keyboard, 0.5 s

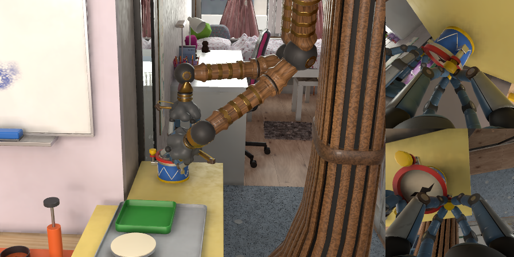R -28 715 1911, 0 100 0, 85 0 53, 20, tips 0 -21 177, 19 0 177, 0 19 177, -21 -1 178. L -75 711 1787, -39 56 73, 26 83 -49, 10, tips 0 14 178, 16 0 179, 0 -16 179, -16 0 179. Camera 829, 0 32 95, 100 0 0

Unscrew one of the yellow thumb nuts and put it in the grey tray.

R> d55 s9 x16 thumb 0 3 -2 index -6 -1 -4 middle 0 -5 -4 ring 5 0 -4 L> d55 s6 z11 thumb 0 2 1
